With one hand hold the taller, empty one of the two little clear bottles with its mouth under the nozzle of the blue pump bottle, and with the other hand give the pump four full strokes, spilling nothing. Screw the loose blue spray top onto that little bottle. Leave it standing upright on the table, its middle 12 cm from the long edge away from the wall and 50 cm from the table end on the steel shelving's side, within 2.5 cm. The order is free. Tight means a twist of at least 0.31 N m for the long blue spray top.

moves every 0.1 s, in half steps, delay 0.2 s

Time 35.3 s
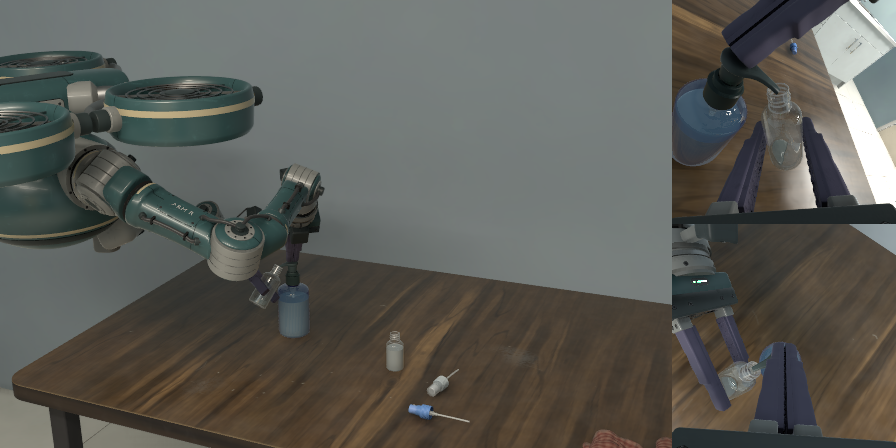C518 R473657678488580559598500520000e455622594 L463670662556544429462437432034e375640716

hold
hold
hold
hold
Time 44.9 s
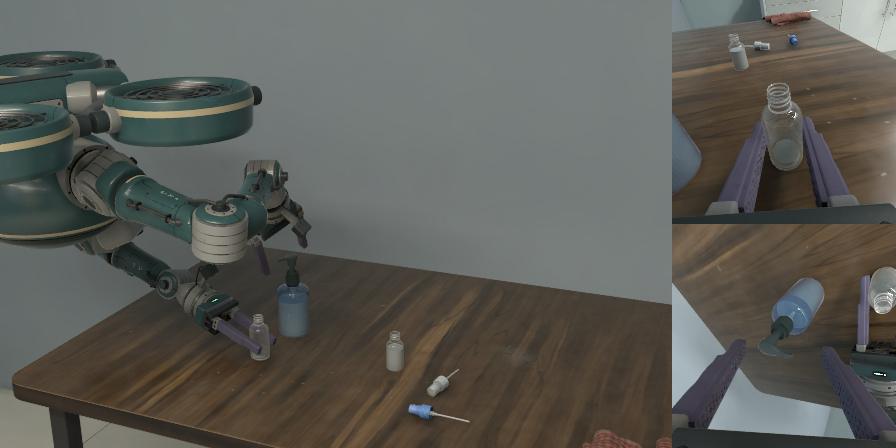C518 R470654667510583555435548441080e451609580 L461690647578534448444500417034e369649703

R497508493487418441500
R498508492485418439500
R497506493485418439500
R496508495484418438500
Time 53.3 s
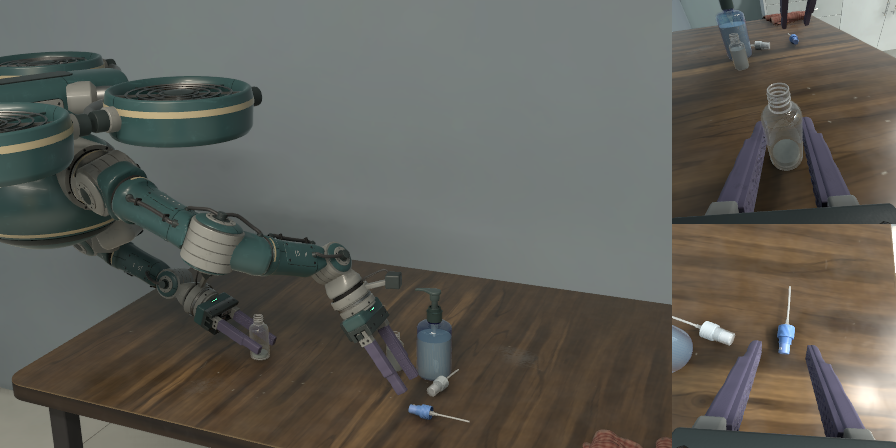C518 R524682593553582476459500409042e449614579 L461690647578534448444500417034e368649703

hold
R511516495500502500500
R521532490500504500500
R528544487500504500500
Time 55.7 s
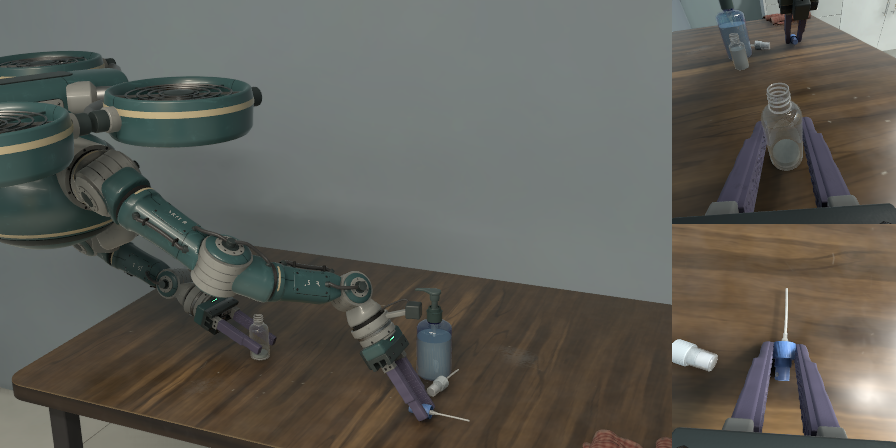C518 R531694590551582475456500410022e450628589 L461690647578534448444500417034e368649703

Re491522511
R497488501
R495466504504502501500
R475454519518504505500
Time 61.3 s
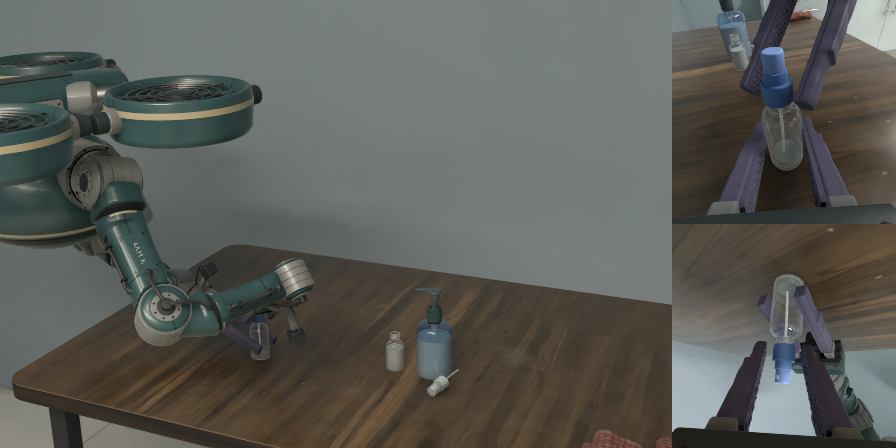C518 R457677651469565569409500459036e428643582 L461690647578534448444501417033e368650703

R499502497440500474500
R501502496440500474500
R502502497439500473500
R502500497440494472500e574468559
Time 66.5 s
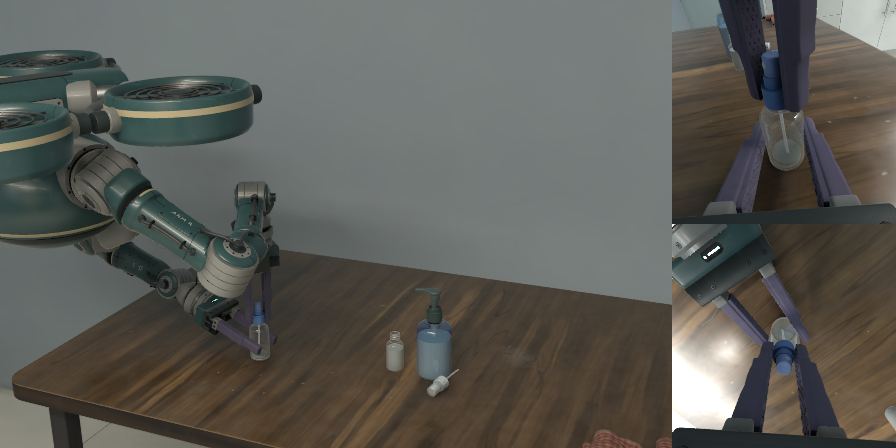C518 R458677650500600500594500534022e452630596 L461690647578534448444500417036e369649703

hold
hold
hold
R500500500500500500511
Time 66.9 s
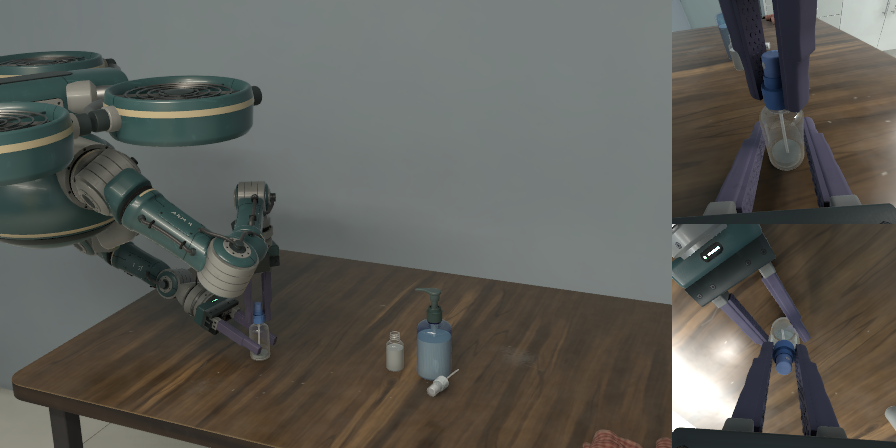C518 R458677650500600500594500534022e452630596 L461690647578534448444500417036e369649703

hold
hold
hold
R498500499500496500500
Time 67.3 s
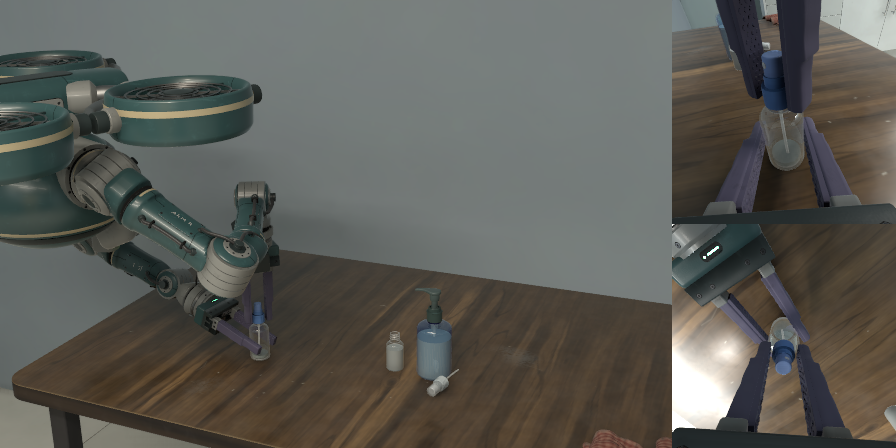C518 R458677650500600500594500534031e452630596 L461690647578534448444500417036e369649703

R498502499500482500500
R498502499500458500500
R500500500500424500500
R500500500500398500500
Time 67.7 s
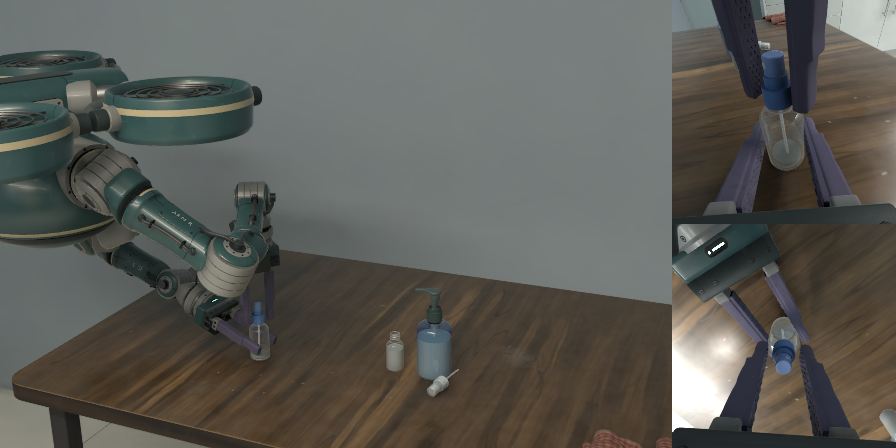C518 R458677650500600500589500546033e452629596 L461690647578534448444501417036e369649703

R500500500500384500500
R498500499500380500500
R498500499499380502500
R499500502499382502500
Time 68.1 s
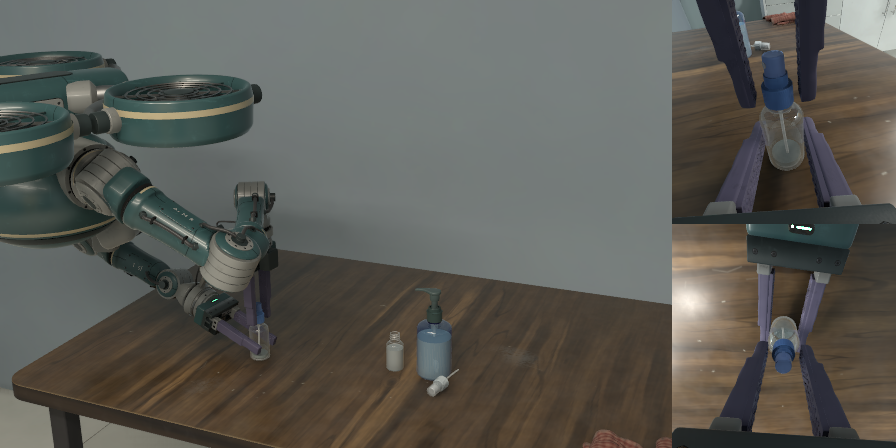C518 R458677650501600500533500594033e453626595 L461690647578534448444501417036e369649703

R499500502502382501500
R500500500502382501500
R499500497500380500500
R500500500500380500500
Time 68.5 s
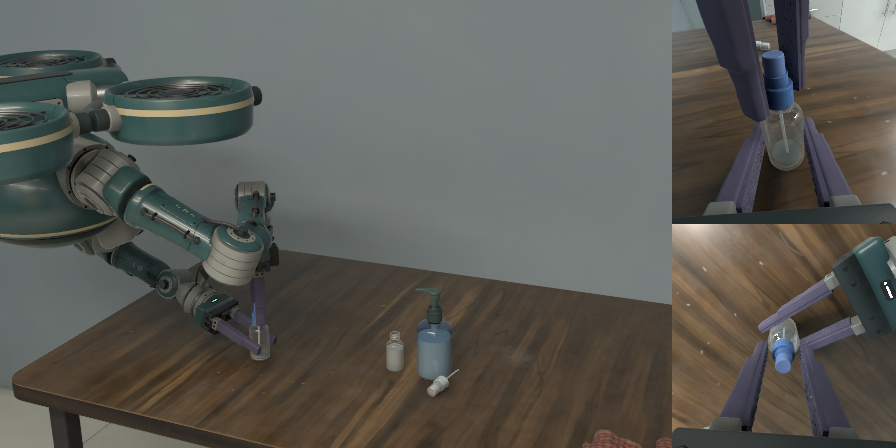C518 R458677650500600500455500589033e454624595 L461690647578534448444501417036e369649703

R497502501500382500500 L500502500
R499500502500382500500
R498500499500380500500
R500500500500382500500
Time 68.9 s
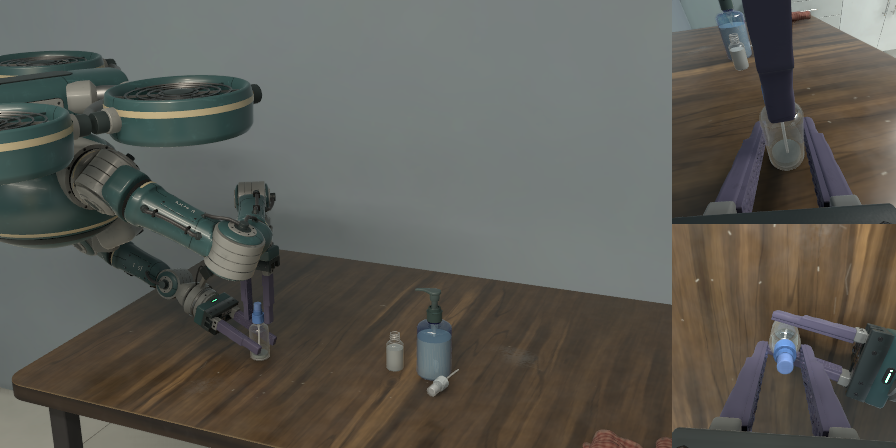C518 R458677650500600500404500527033e455622595 L461690647578534448444500417036e369649703

R500500500500382500500
R500500500500382500500
R500500500500382500500
R500500500500382500500
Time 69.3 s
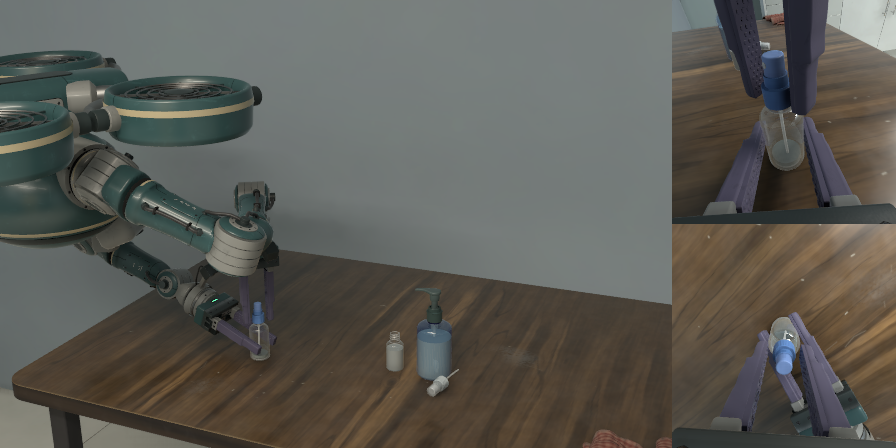C518 R458677650500600500415500448033e456620594 L461690647578534448444500417036e369649703

R500500500500380500500
R500500500500382500500
R500500500500382500500
R500500500500382500500
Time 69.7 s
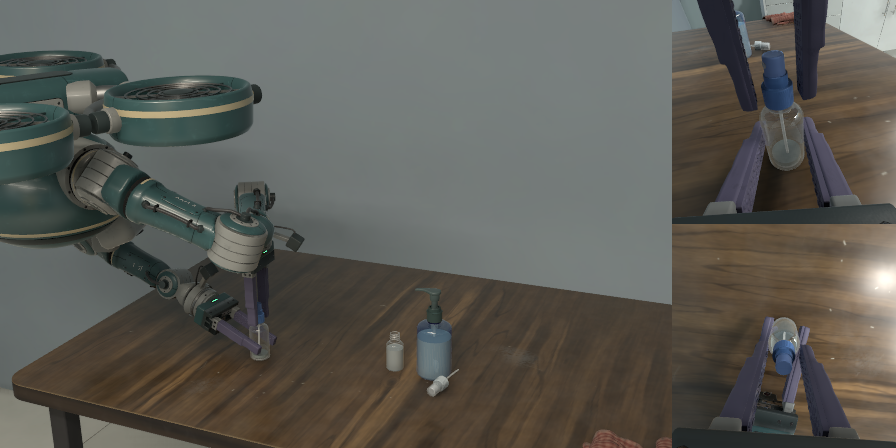C518 R458677650500600500480500402033e456619594 L461690647578534448444500417036e369649703

R500500500500382500500
R500500500500380500500
R500500500499382502500
R500500500499392502500
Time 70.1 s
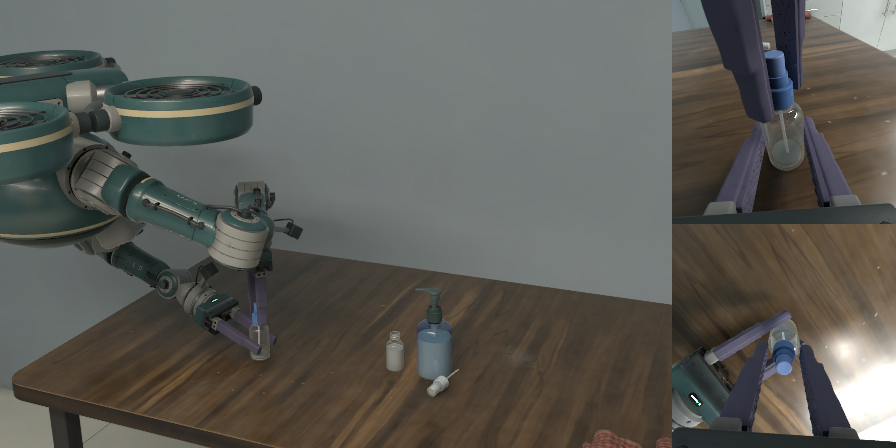C518 R458677650500600500557500418033e457617594 L461690647578534448444500417036e369649703

R500500500502422501500
R500500500502454501500
R498500499500480500500
hold
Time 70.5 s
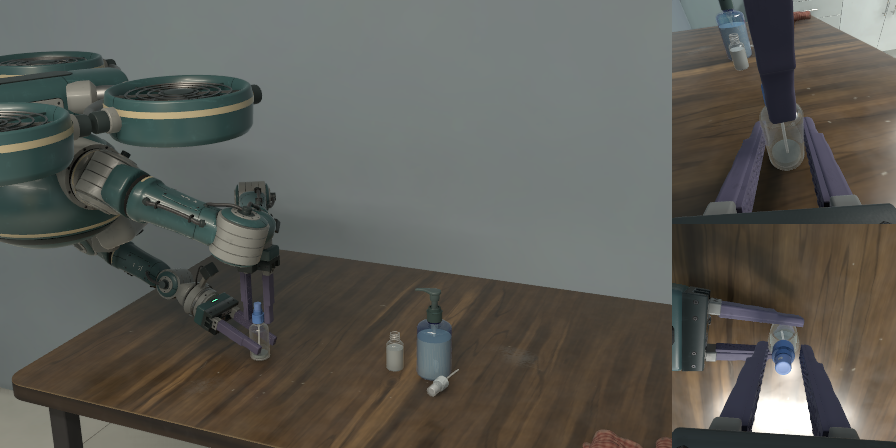C518 R458677650500600500592500462033e457617594 L461690647578534448444500417036e369649703

hold
R500500500500502500467
hold
hold
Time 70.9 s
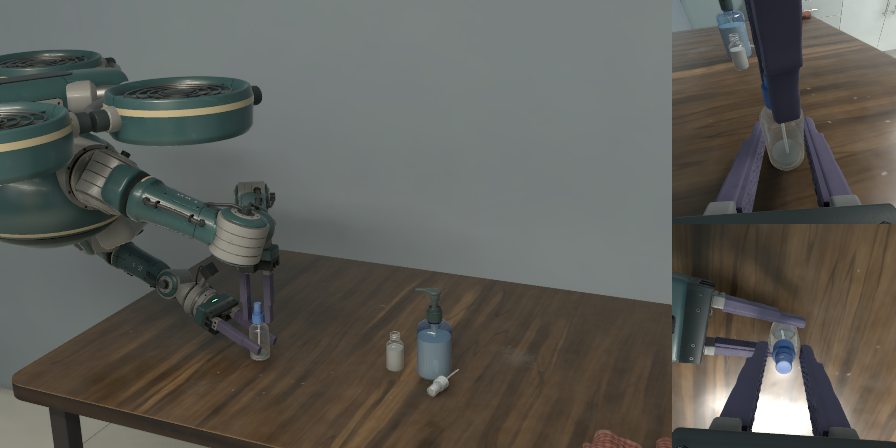C518 R458677650500600500593500464033e457617594 L461690647578534448444500417036e369649703

hold
hold
hold
hold
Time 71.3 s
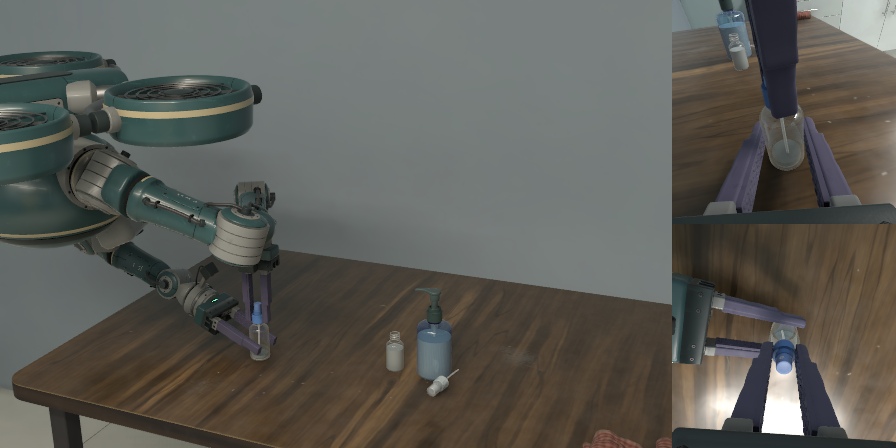C518 R458677650500600500593500464022e457617594 L461690647578534448444500417036e369649703

hold
R500500500500528500500
R500500500500558500500
R500502500500590500500
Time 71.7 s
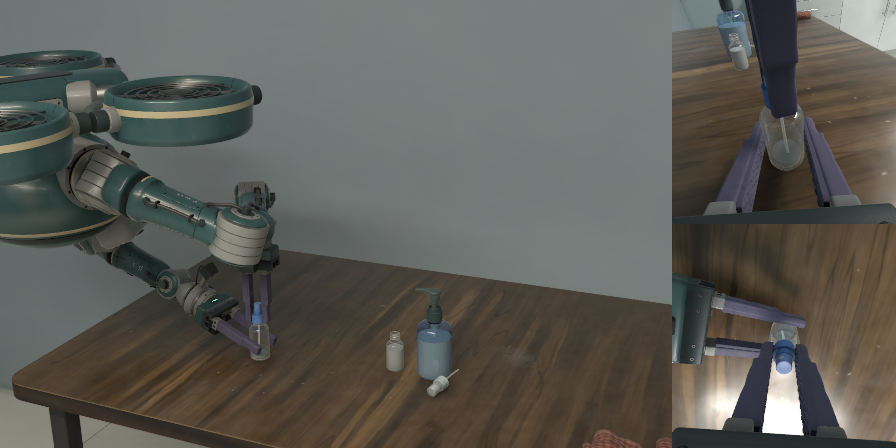C518 R458677650500600500591500459022e457617594 L461690647578534448444500417036e369649703

R500502500500608500500
R500502500500616500500e500500500
R500502500500620500500
R500502500500620500500
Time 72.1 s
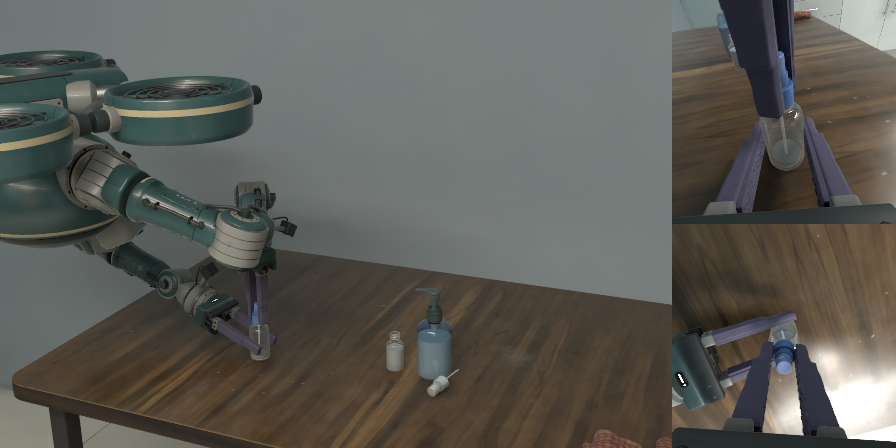C518 R458677650500600500544500410022e457617594 L461690647578534448444500417036e369649703

R500502500498622499500
R500502500498620499500
R500502500500620500500
R500502500500622500500
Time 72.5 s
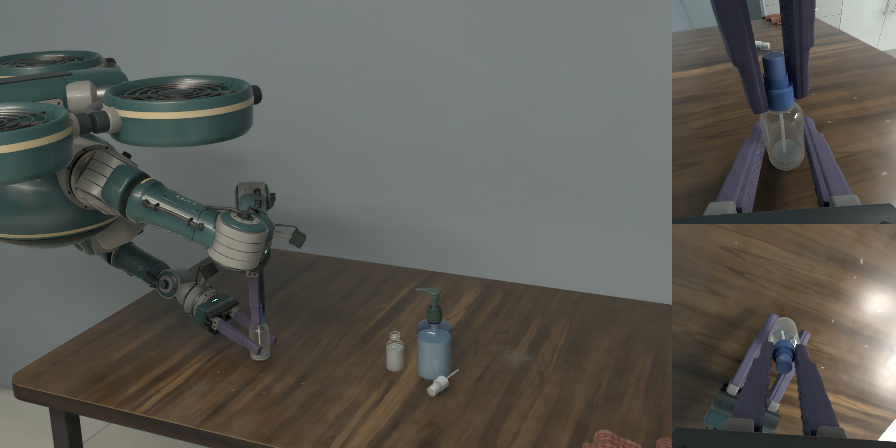C518 R458678650500600500463500407022e456619595 L461690647578534448444500417036e369649703

R500502500500622500500
R500502500500620500500
R500502500500620500500
R500502500498620499500
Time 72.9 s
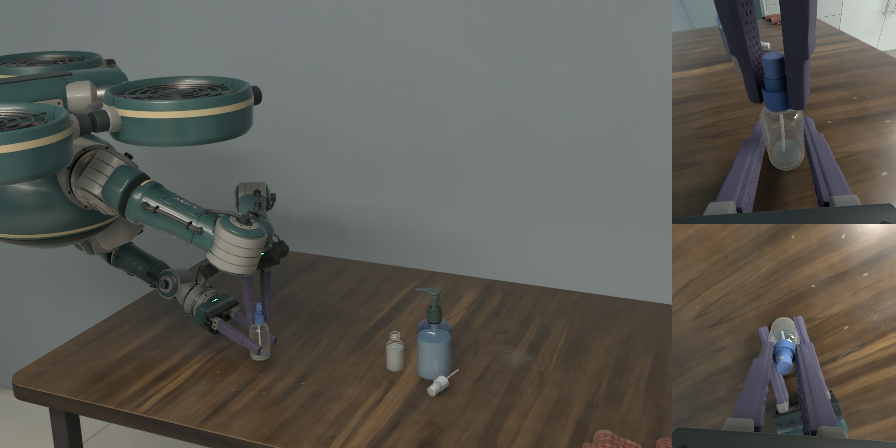C518 R458678650500600500407500465022e456620594 L461690647578534448444501417036e369649703

R500502500498620499500
R500502500500622500500
R500502500500622500500
R500502500500620500500
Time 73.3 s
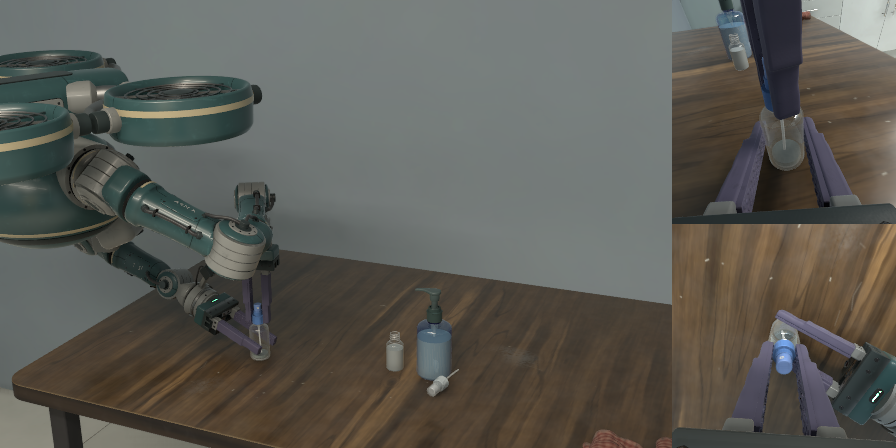C518 R458678650500600500411500545022e455623595 L461690647578534448444500417036e369649703

R500502500500620500500e498504499
R500502500500622500500
R500502500500622500500
R500502500498622499500
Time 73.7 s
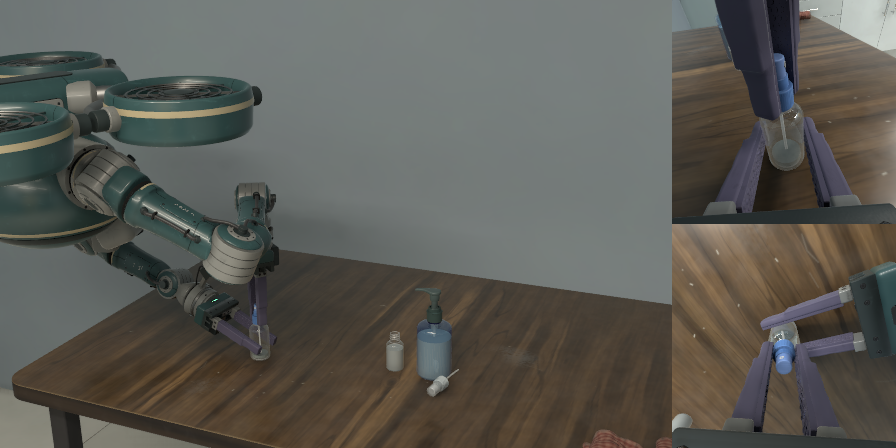C518 R458678650500600500472500596022e454624595 L461690647578534448444500417036e369649703

R500502500498616499500
R500502500500602500500
R500502500500582500500
R500500500500550500500
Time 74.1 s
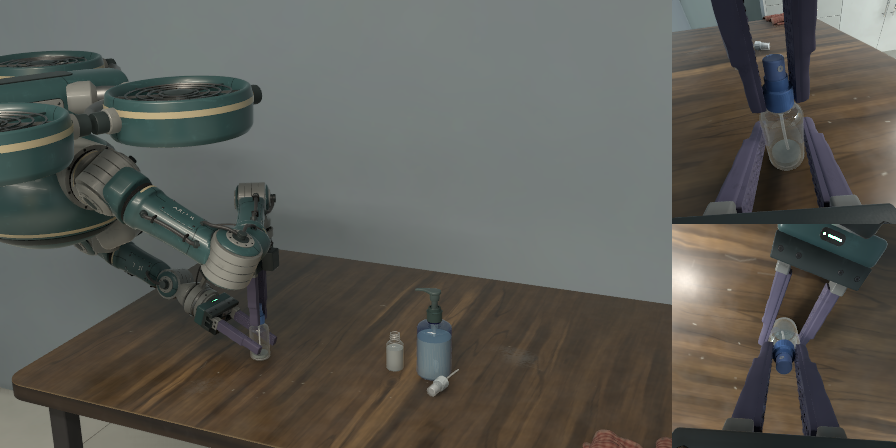C518 R458678650500600500548500588022e453627595 L461690647578534447444500417036e369649704

hold
hold
hold
hold
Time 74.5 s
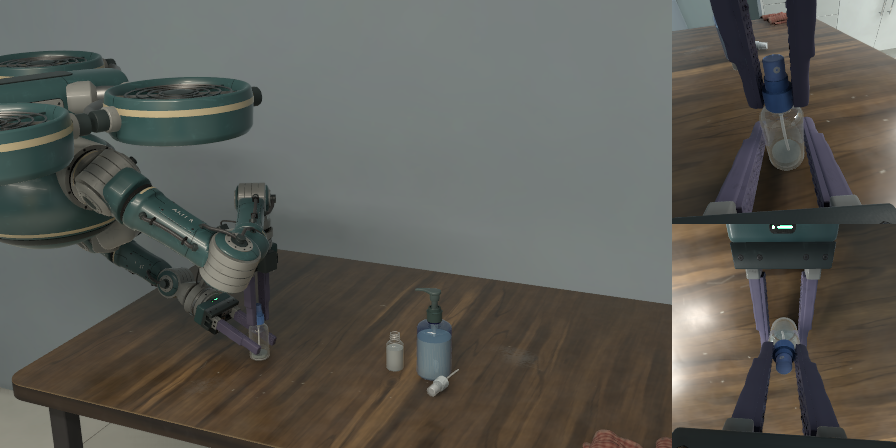C518 R457678650499600500565500576022e453627595 L461690647577534447443500418036e370648704

hold
hold
hold
hold
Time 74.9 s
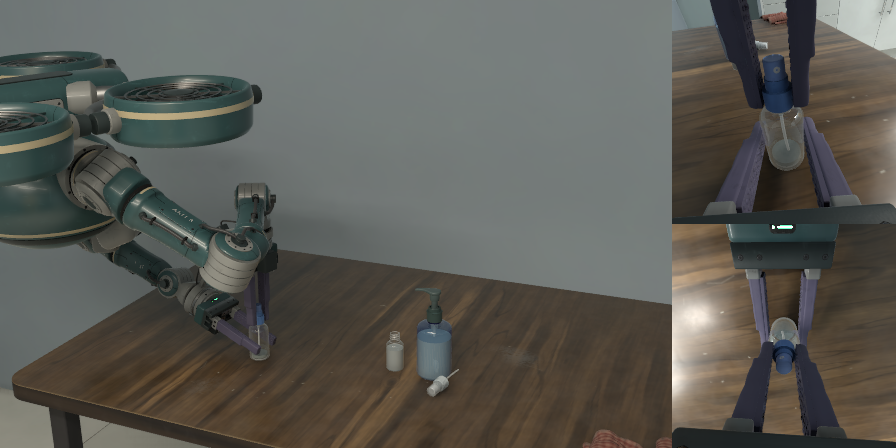C518 R457678650499600500565500576022e453627595 L461690647577534447443500418036e370648704

hold
hold
hold
hold
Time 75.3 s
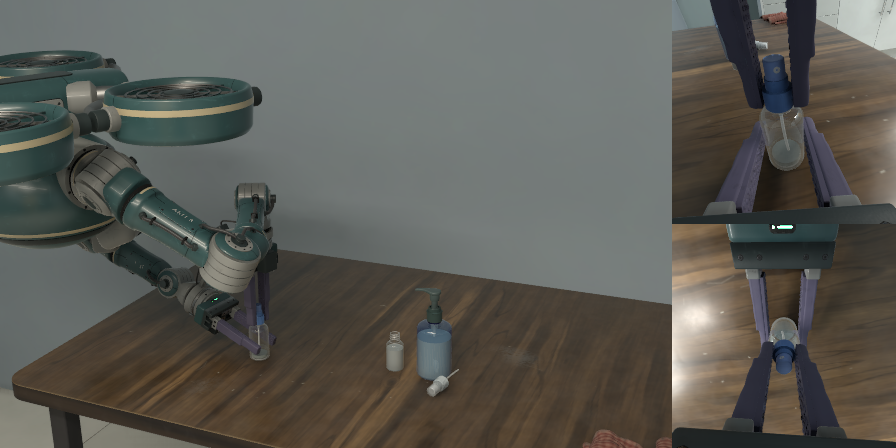C518 R457678650499600500565500576022e453627595 L461690647577534447443500418036e369648704

hold
hold
hold
hold
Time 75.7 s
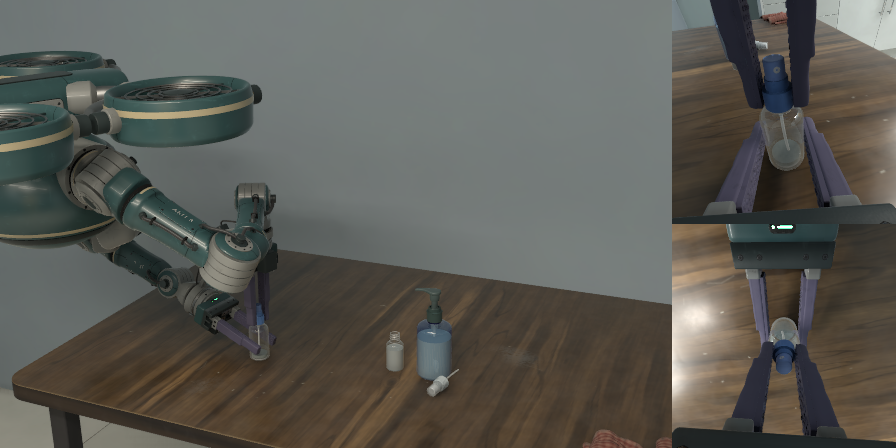C518 R457678650499600500565500576022e453627595 L461690647577534447443500418036e369648704

hold
hold
hold
hold
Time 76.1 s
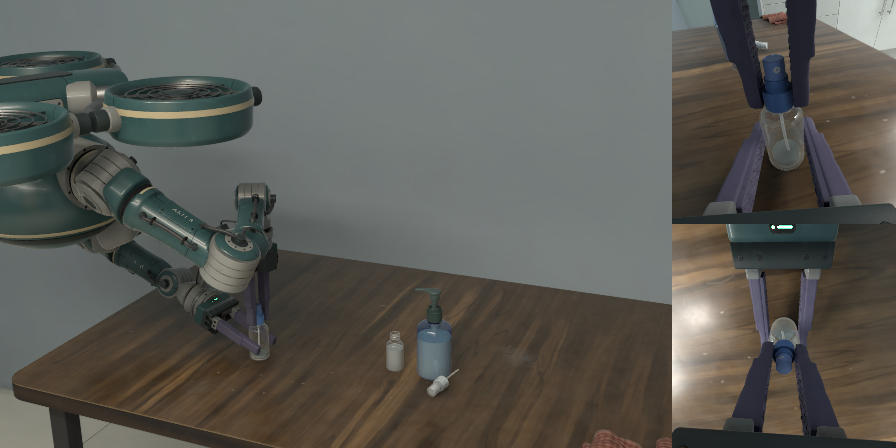C518 R457678650499600500565500576022e453627595 L461690647577534447443500418036e369648704

hold
hold
hold
hold
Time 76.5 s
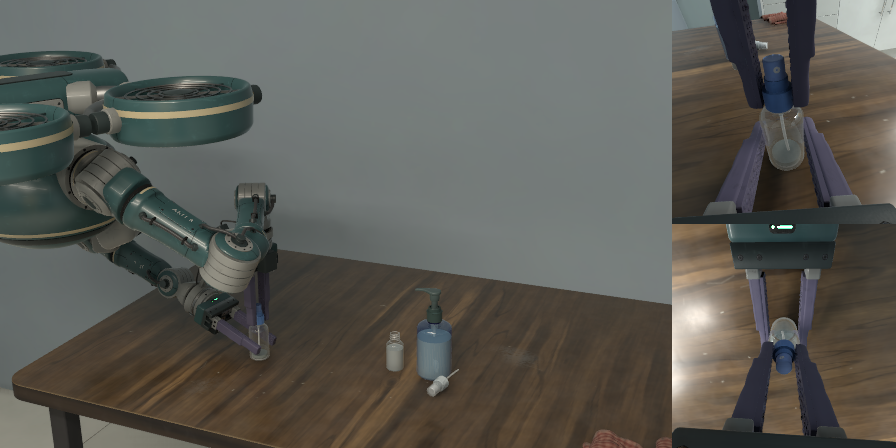C518 R457678650499600500565500576022e453627595 L461690647577534447443500418036e369648704

hold
hold
hold
hold
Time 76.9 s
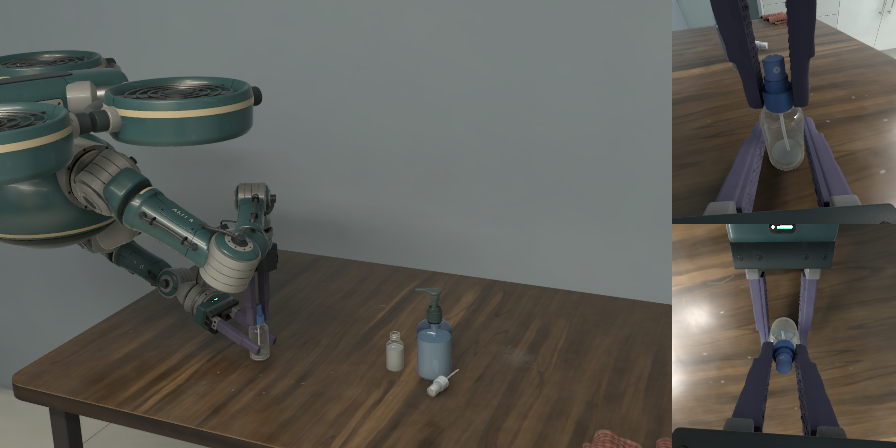C518 R457678650499600500565500576022e453627595 L461690647577534447443500418036e369648704

hold
hold
hold
hold
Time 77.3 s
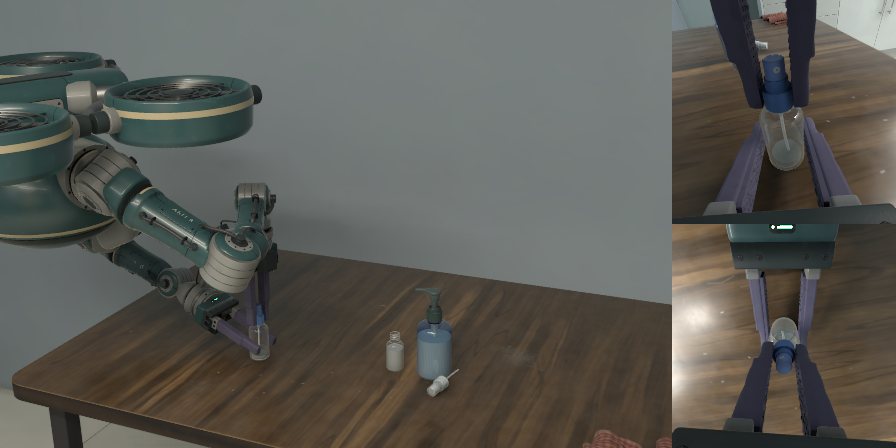C518 R457678650499600500565500576022e453627595 L461690647577534447443500418036e369648704

hold
hold
hold
hold
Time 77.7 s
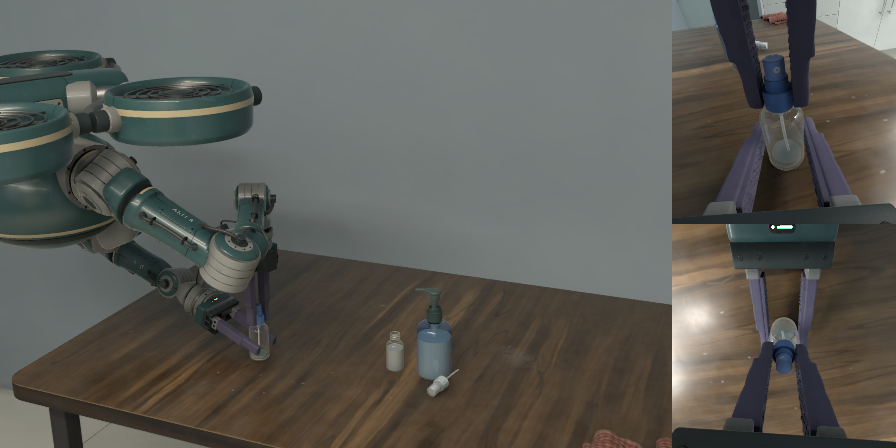C518 R457678650499600500565500576022e453627595 L461690647577534447443500418036e369648704

hold
hold
hold
hold
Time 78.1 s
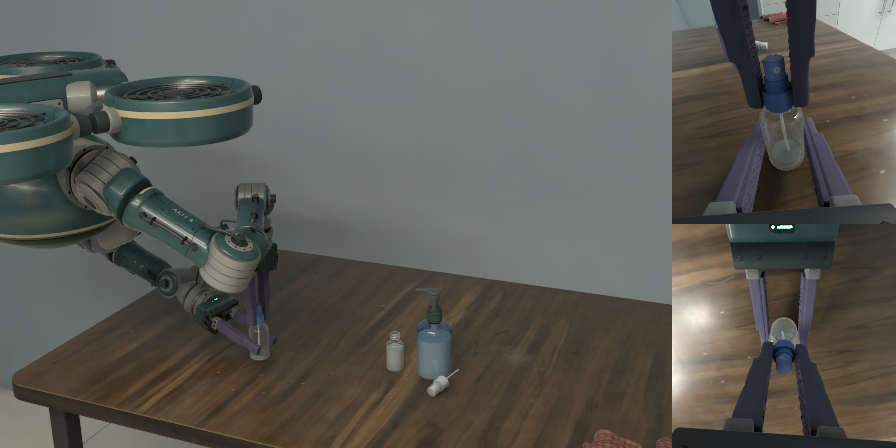C518 R457678650499600500565500576022e453627595 L461690647577534447443500418036e369648704

hold
hold
hold
hold
